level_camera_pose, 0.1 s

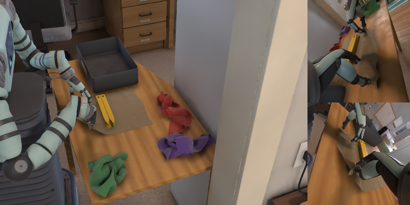R -251 1042 1156, 1 100 4, 29 -4 96, 0, tips 14 39 102, 18 47 105, 7 44 104. L -320 1049 1309, 2 100 -1, -88 2 47, 59, tips 12 -4 105, 18 -75 106, 3 -75 105. Base. Camera 1877, 0 63 78, 100 0 0
R437761539501600504529496596000t500500500i500500500m500500500 L420762577502600499412502547059t500500500i500500500m500500500 B500500500

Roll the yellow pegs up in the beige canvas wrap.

Rt503527483i498479489m498490495 L420765577502600499412502547060t500501500m500499500
